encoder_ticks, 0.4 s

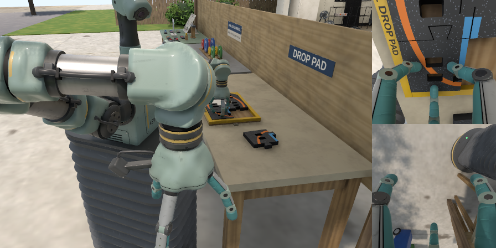R joints -9 123 17 110 -89 102 85, 363 -420 1157, 0 0 -100, 0 100 0, 142, tips 0 -82 147, 71 41 147, -71 41 147. L joints 85 118 -103 115 -121 86 30, 160 590 890, 1 1 -100, 54 84 1, 56, tips 0 37 146, 31 -17 145, -31 -17 145. Torso joints 380. Base. Camera 495 -722 1498, -34 83 -45, 93 37 -2
1945,3451,2245,3298,1040,3207,3010,142,0,-82,147,71,41,147,-71,41,147,3016,3391,872,3362,672,3029,2392,56,0,37,146,31,-17,145,-31,-17,145,380,0,0,2048

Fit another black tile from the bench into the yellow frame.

1943,3454,2248,3298,1042,3207,3011,142,0,-82,147,71,41,147,-71,41,147,3020,3388,848,3358,667,3012,2402,24,0,23,143,16,-9,141,-14,-9,141,379,0,0,2048
